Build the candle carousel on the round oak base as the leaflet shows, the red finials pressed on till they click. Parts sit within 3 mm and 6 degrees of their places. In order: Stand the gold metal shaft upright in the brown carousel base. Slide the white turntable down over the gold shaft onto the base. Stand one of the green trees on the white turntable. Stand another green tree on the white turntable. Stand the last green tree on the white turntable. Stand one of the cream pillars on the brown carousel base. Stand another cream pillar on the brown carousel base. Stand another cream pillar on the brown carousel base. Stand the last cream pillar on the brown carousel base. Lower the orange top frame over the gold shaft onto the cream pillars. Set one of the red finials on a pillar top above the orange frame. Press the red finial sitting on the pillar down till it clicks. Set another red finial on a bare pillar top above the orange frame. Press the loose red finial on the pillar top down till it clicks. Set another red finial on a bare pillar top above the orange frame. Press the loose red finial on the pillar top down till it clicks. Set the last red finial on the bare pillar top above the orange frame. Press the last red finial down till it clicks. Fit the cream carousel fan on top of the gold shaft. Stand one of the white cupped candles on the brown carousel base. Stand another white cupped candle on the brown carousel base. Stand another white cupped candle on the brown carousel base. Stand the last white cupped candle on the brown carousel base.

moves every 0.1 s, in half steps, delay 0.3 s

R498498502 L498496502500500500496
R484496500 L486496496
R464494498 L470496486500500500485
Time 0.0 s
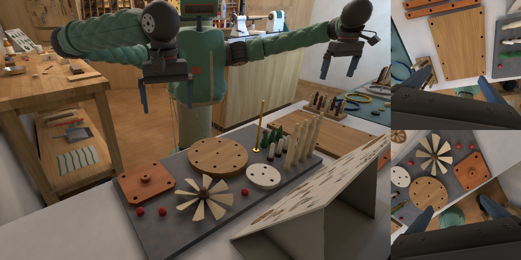C530 R480563385500600500403500477110e381526461 L634563455500600500403500477110e687528569

R432490495 L442494471500498500500
R402488491 L416492457500496500488e463472420
R374486487e444514533 L391492443500496498500e451462403
R360484486e440514537 L377490437498496498487e439462391
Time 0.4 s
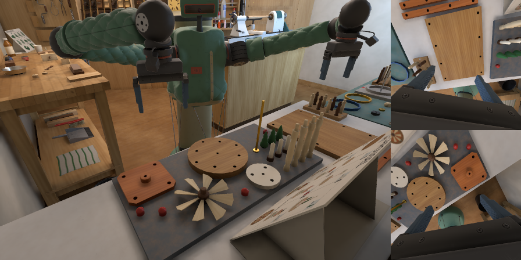C530 R474562384500600500403500477110e376528464 L629563452500600500403500476095e685526564

R358482485e444516537 L371492433500496500500e431466385
R370484487e454516530 L373492431500496502487e425470385
R398486491e468514522 L375492431498496502500e419474387
R428488495e482510512 L375492433498496500488e413478391
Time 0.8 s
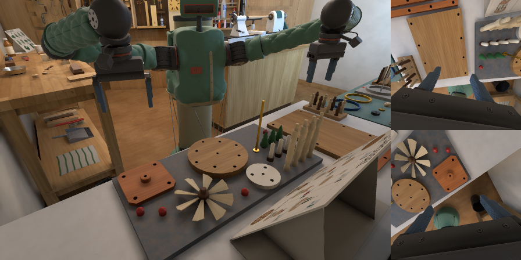C530 R446559381500600500403500477110e362530473 L604561439501600500404501473070e674518544

R454490496e494506504 L375494433498494500500e405482391
R474492498 L375492433498494500490e401486395
R490494502 L385492439e403490405
R498494504 L399496447498498502500e409496417
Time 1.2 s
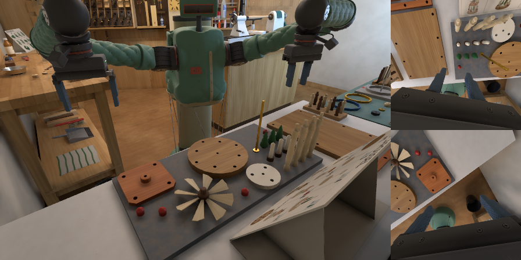C530 R429558378500600500403500477110e355532478 L578560424501600500405501470045e657512523

L424504461498498502500
L456514476
L482518490500498500500
L498516498500498500497
